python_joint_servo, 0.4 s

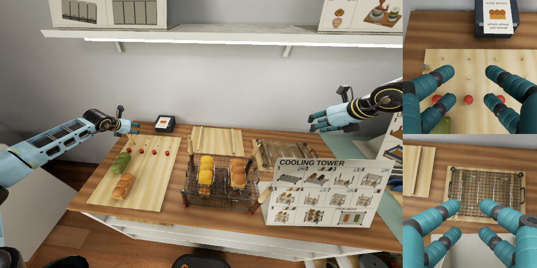R joints 126 74 -118 101 -92 65 -67, 561 -382 1190, 53 4 -85, 8 -100 1, 20, tips 18 -18 131, 19 18 131, -19 18 131, -19 -18 131. L joints 61 70 -68 88 -115 46 -66, 620 422 1042, 64 0 -77, 0 -100 0, 33, tips 19 24 131, 19 -24 131, -19 -24 131, -19 25 131. Torso joints 810. Base. Head 6 44. Camera 135 9 1515, 72 8 -70, 10 -99 0
right.servo_j([2.206, 1.299, -2.063, 1.768, -1.599, 1.140, -1.178])
right.gripper.move(0.020)
right.move_thumb(0.018, -0.018, 0.131)
right.move_index(0.019, 0.018, 0.131)
right.move_middle(-0.019, 0.018, 0.131)
right.move_ring(-0.019, -0.018, 0.131)
left.servo_j([1.059, 1.216, -1.189, 1.540, -2.007, 0.809, -1.152])
left.gripper.move(0.033)
left.move_thumb(0.019, 0.024, 0.131)
left.move_index(0.019, -0.024, 0.131)
left.move_middle(-0.019, -0.024, 0.131)
left.move_ring(-0.019, 0.025, 0.131)
torso.move(0.810)
base.move(0.000, 0.000, 0.000)
head.move(0.105, 0.766)

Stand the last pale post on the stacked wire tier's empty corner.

right.servo_j([2.206, 1.299, -2.063, 1.769, -1.599, 1.141, -1.178])
left.servo_j([1.044, 1.112, -1.181, 1.156, -1.768, 0.699, -1.541])
left.move_thumb(0.019, 0.025, 0.131)
head.move(0.104, 0.766)
